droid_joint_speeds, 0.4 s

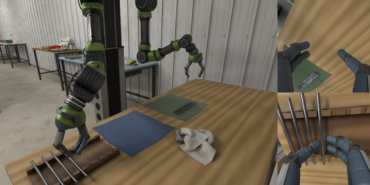R joints 36 22 75 -37 -71 -123, 504 -619 916, 0 -10 -100, -1 100 -10, 13, tips 0 -15 145, 12 15 147, -12 14 146. L joints 7 -7 125 -18 -81 -155, 450 296 983, 0 0 -100, 82 57 0, 60, tips 0 39 146, 12 -38 147, -12 -38 147. Torso joints 718. Base. Camera 980 -808 1279, -65 68 -34, 73 69 -1

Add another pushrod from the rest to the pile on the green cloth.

[0.02, 0.01, -0.04, 0.00, 0.02, 0.02, 0.90, 0.000, 0.000, 0.000, 0.000, 0.000, 0.000, 0.000, 0.000, 0.000, 0.00, 0.00, 0.00, 0.00, 0.00, 0.00, 0.53, 0.000, 0.000, 0.000, 0.000, 0.000, 0.000, 0.000, 0.000, 0.000, 0.000, 0.000, 0.000, 0.000]
